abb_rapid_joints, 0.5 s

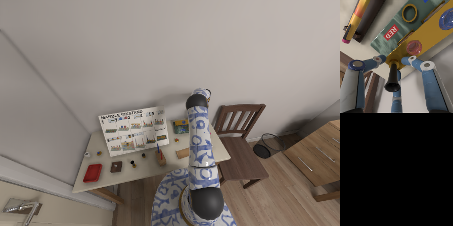R joints 10 59 -30 68 29 60 -54, 587 -253 891, -1 0 -100, 98 20 -1, 37, tips 0 -34 146, 20 10 146, -19 14 146. Torso joints 571. Base. Camera 19 133 1598, 69 -16 -70, -23 -97 0
MoveAbsJ [9.8,59.0,-29.8,68.4,29.4,60.5,-53.7], vmax, fine, tool0;
g_MoveTo 37.4;
Set_thumb [0.0,-34.2,146.3];
Set_index [19.9,10.3,145.9];
Set_middle [-19.0,13.7,145.6];
Set_torso [571.1];
Set_base [0.0,0.0,0.0];

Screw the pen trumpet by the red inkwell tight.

MoveAbsJ [9.8,59.1,-29.7,68.3,29.4,60.4,-53.7], vmax, fine, tool0;
g_MoveTo 37.7;
Set_thumb [0.0,-27.3,146.8];
Set_index [21.0,12.8,147.2];
Set_middle [-23.5,11.7,147.5];
Set_base [0.0,0.2,0.0];
